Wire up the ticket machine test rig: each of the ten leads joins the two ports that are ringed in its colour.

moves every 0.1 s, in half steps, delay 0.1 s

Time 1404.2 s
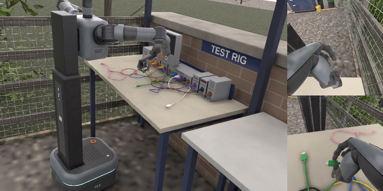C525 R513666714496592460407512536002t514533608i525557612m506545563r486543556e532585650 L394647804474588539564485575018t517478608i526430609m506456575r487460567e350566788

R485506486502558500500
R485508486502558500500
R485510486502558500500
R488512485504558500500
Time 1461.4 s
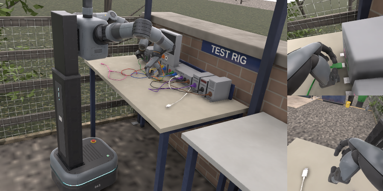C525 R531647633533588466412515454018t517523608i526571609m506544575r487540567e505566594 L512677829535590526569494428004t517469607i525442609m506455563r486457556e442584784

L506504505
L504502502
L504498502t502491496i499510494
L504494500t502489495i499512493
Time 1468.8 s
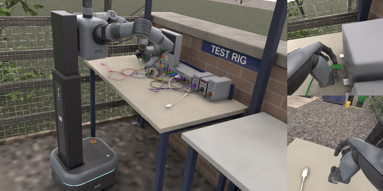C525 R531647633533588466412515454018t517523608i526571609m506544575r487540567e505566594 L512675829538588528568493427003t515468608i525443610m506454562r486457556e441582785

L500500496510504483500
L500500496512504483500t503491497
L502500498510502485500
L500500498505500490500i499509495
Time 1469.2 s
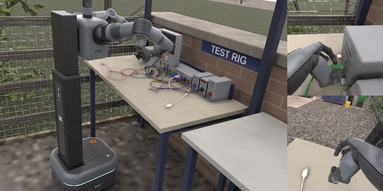C525 R531647633533588466412515454018t517523608i526571609m506544575r487540567e505566594 L513675829549581533566491425003t515468608i525443610m506454563r486457556e440579785

L502500500
L504502502
L504504504
L503504506
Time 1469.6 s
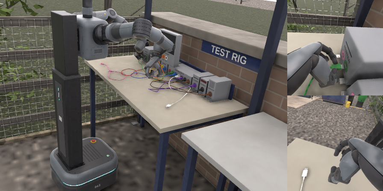C525 R531647633533588466412515454018t517523608i526571609m506544575r487540567e505566594 L514675829552578535565490425003t515468608i525443610m506454563r486457556e441580785

L504504504
L504502502
hold
L504496500t503491496i499510494
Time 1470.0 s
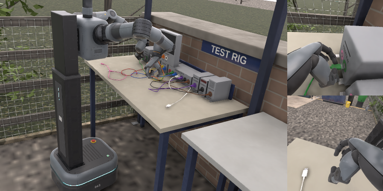C525 R531647633533588466412515454018t517523608i526571609m506544575r487540567e505566594 L514676830552578535566490425003t515468608i525443610m506454563r486457556e441581785

L504492498t503492497i499509495
L504490496t503490496i499511494
L504492498t504488495i499512493
L504496502498500498500t504487495i499513492
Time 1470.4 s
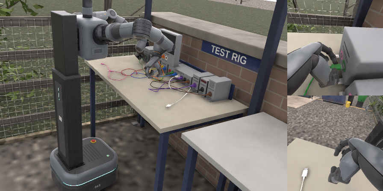C525 R531647633533588466412515454018t517523608i526571609m506544575r487540567e505566594 L515675829552578535566490425003t515468608i525443610m506454563r486457556e441580785

L504498504494500495500t504485494i499515491
L503502506492500495500t505484493i499516490
L503506506492500497500t505483492i499517489
L506508505502500502500
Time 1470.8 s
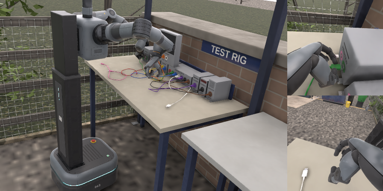C525 R530647633533588466412515454018t517523608i526571609m506544575r487540567e505566594 L515675830554578532565485426003t514468608i525443610m506454563r486457556e439580786

L506508503511502505500
L508504501515502508500
L510500501511500507500
L510498501502500502500
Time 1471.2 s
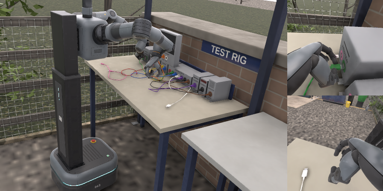C525 R530647633533588466412515454018t517523608i526571609m506544575r487540567e506566594 L515676830551578537566493425003t514468607i525443610m506454563r486457556e443582783

L508496505492500495500e486504515
hold
hold
hold
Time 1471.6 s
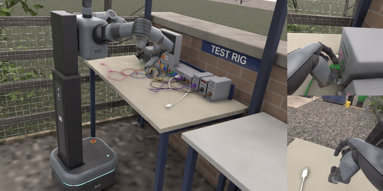C525 R530647633533588466412515454018t517523608i526571609m506544575r487540567e506566594 L515675830552578535566490425003t513467607i525443610m506454563r486457556e441582785

hold
L502500502t506485493i499516490
L496500500
L494498497503500492500t506486494i499515491
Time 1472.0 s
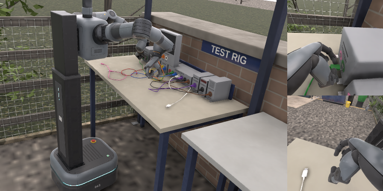C525 R530647633533588466412515454018t517523608i526571609m506544575r487540567e506566594 L515675830552578535566490425003t513467608i525443611m506454563r486457556e440582785

L494496497507500487500t505488495i499513492
L496492498508500485500t504492497i499509494
L500492500508500485500t504493497i499508495
L500496500505500490500
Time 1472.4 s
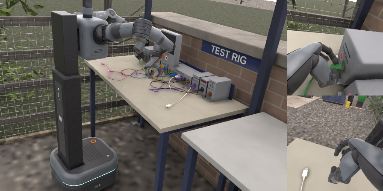C525 R531647633533588466412515454018t517523608i526571609m506544575r487540567e506566594 L515673829559571539564488424003t514468608i525443611m506454563r486457557e440579786

hold
hold
L500500500
hold
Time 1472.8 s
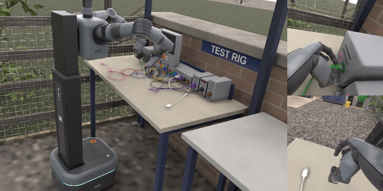C525 R531647633533588466412515454018t517523608i526571609m506544575r487540567e506566594 L515673830561568540564487424003t515468608i525443611m506454563r486457557e440579786

L498502500502504504500t503492497i499509495
L496502502501508508500
L498502504501510508500
L500500504501508506500
